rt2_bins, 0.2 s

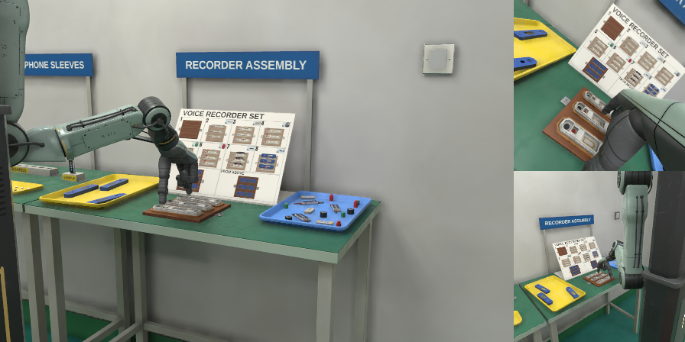R 418 -168 65, -2 -2 -100, 100 0 -2, 81, tips 19 -12 148, 20 124 149, 8 53 94, -13 48 80. Base. Camera -740 -928 399, 90 40 -19, 41 -91 1

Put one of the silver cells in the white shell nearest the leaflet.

0 128 128 128 128 128 128 73 128 128 128 128 128 128 128 129 125 128 128 128 128 128 128
